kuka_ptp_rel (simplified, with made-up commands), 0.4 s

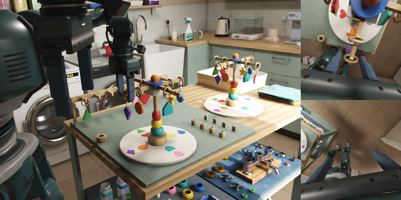R joints 123 66 -92 120 -64 107 -122, 339 -271 1237, 0 0 -100, 0 -100 0, 110. L joints 107 48 -103 128 -81 83 118, 344 157 1090, 0 0 -100, 64 -77 -1, 48. Torso joints 496. Base. Camera 489 -680 1372, -8 94 -34, 100 6 -5

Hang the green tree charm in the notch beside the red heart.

R: PTP_REL {A1 0.11, A2 -0.19, A3 0.07, A4 -0.13, A5 0.14, A6 0.11, A7 0.11}
L: PTP_REL {A1 5.41, A2 3.60, A3 2.72, A4 -0.42, A5 6.65, A6 4.27, A7 -6.19}
SET_torso({t1 -1.0})
